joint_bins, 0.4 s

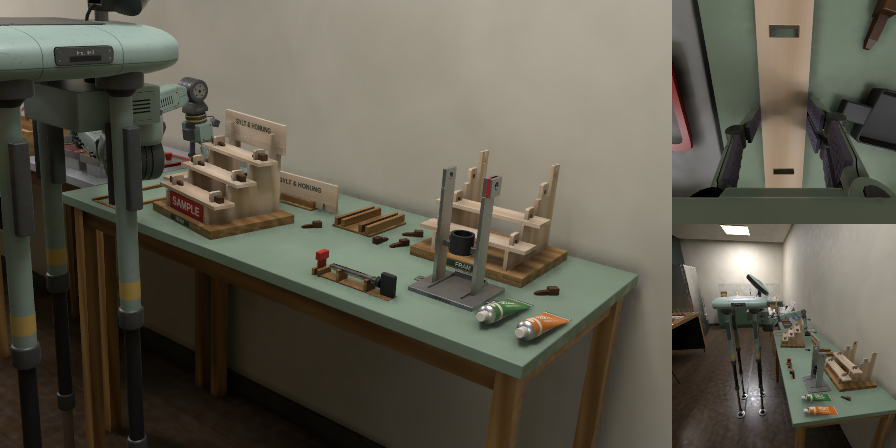R joints -77 89 77 83 93 94 -6, 732 337 21, 14 -1 -99, -1 -100 1, 57. Torso joints 621. Base. Camera -801 -1382 594, 75 58 -31, 62 -78 6

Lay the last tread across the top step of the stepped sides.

129 133 124 126 124 132 128 102 128 128 128 128
